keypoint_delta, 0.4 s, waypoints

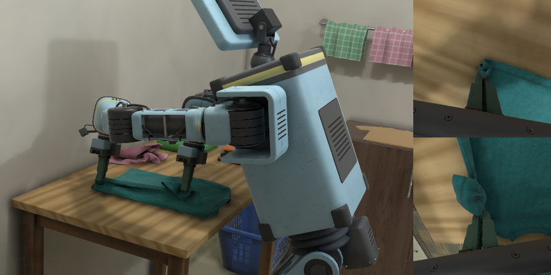R -16 583 1582, -11 97 -24, 40 26 88, 4. L -291 613 1694, -10 97 -23, 37 25 89, 3. Base. Camera 1461, 2 26 97, 100 -8 0

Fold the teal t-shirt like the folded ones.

R518506542495495489491496480 L514504532490494478494494487 B499500500
